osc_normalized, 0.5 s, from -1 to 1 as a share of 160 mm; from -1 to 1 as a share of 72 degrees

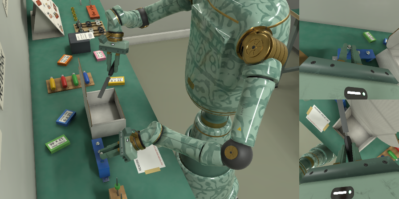R 439 -143 242, 18 30 -94, 86 -52 0, 18. L 543 171 100, 89 -17 -42, -18 -98 1, 13. Base. Camera 616 898 984, -24 -72 -65, -96 29 3

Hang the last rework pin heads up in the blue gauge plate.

[0.000, 0.000, 0.000, 0.000, 0.000, 0.000, 1.00, 0.005, -0.005, -0.067, 0.000, 0.000, 0.000, 1.00, 0.000, 0.000, 0.000]
